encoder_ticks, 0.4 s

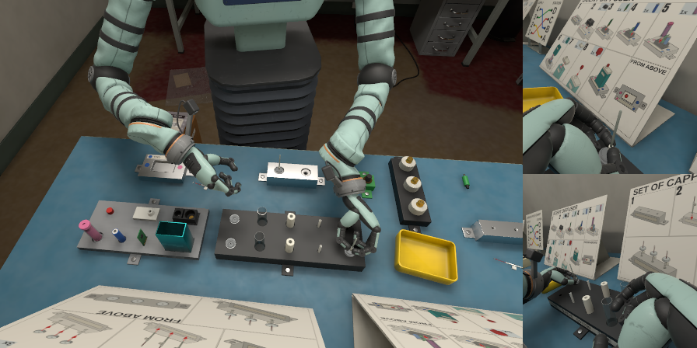R joints 15 35 -20 112 77 -53 55, 450 -99 108, -8 83 -56, 100 10 0, 18, tips 13 18 91, 14 61 91, 5 37 63. L joints 30 13 -31 82 139 61 -71, 615 99 47, 66 -51 -55, -61 -79 0, 0, tips 15 -31 90, 16 -46 91, 6 -37 60. Torso joints 289. Camera 818 -95 618, -59 7 -81, 12 99 -1
2219,2448,1823,3317,2925,1440,2671,18,13,18,91,14,61,91,5,37,63,2390,2198,1698,2987,3630,2737,1236,0,15,-31,90,16,-46,91,6,-37,60,289

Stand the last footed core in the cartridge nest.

2218,2448,1823,3318,2924,1440,2672,18,14,18,91,14,61,91,5,36,62,2366,2243,1682,3126,3675,2815,1150,0,15,-32,90,15,-45,91,5,-37,59,289
